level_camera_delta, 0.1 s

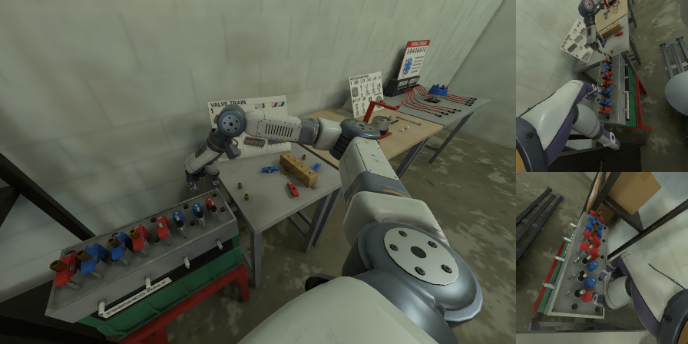R -163 374 374, -1 100 1, -96 -1 -28, 20, tips 15 22 124, 15 71 125, 6 43 74, -10 40 65, -22 40 59. L -449 231 9, 0 100 1, -50 1 -87, 96, tips 15 12 123, 21 -106 124, 4 -106 125, -13 -107 122, -28 -104 102. Base. Head -40 40. Camera 551, 0 64 76, 100 0 0

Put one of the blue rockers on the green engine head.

R549500532500511500501t500500501i500500500m500500500r500500501l500500500 L500501500500500500500 B500500500
